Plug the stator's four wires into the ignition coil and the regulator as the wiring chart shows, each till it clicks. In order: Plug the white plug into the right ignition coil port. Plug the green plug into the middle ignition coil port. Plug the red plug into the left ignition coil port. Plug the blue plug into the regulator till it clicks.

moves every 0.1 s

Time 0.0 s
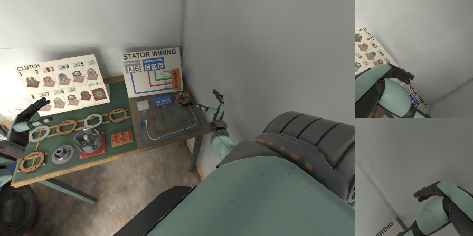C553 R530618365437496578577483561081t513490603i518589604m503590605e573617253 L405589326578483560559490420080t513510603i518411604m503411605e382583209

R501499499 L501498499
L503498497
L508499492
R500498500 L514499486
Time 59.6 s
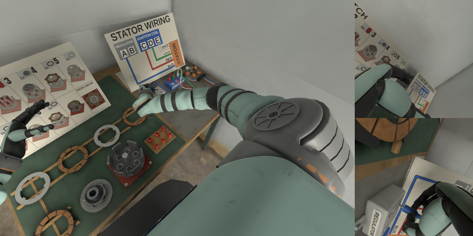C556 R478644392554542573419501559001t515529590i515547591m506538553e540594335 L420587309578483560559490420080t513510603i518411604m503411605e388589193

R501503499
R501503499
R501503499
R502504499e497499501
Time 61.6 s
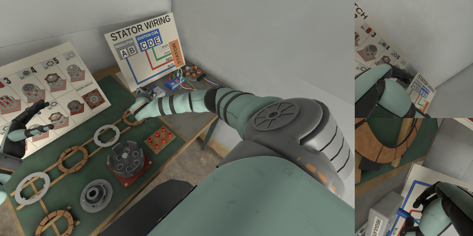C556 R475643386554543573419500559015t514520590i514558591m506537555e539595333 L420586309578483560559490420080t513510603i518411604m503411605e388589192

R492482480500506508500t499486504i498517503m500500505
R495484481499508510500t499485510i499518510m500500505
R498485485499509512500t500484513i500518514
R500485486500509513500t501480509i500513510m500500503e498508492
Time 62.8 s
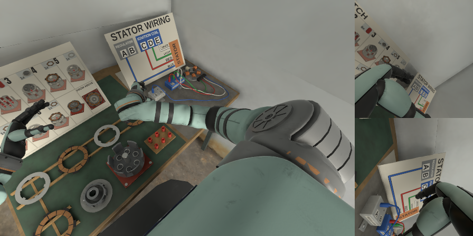C556 R474627370549568554448473581061t513489603i513589604m506537562e539607322 L420587309578483560559490420080t513510603i518411604m503411605e388589193

hold
hold
hold
hold
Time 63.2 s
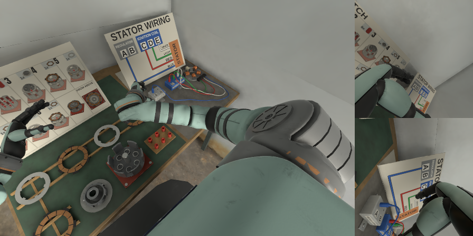C556 R474627369550568554448473581061t513489603i513589604m506537562e539607322 L420587309578483560559490420080t513510603i518411604m503411605e388589193

hold
hold
hold
hold
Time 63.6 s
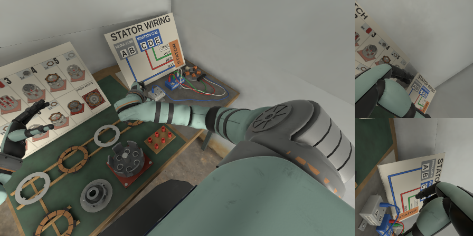C556 R474627369550568554448473581061t513489603i513589604m506537562e539607322 L420587309578483560559490420080t513510603i518411604m503411605e388589193

done
